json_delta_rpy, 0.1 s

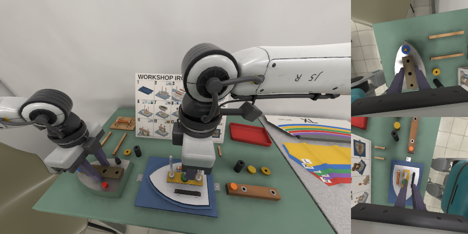R 313 -11 134, 0 0 -100, -100 -1 0, 17. L 318 285 51, 0 0 -100, 100 1 0, 36. Base. Camera 155 11 444, 77 9 -63, 12 -99 0

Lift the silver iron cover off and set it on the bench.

{"right": {"position": {"x": -4.5, "y": -0.3, "z": -22.2}}, "left": {"position": {"x": 0.2, "y": -0.2, "z": -0.3}, "grip": 0.00}}
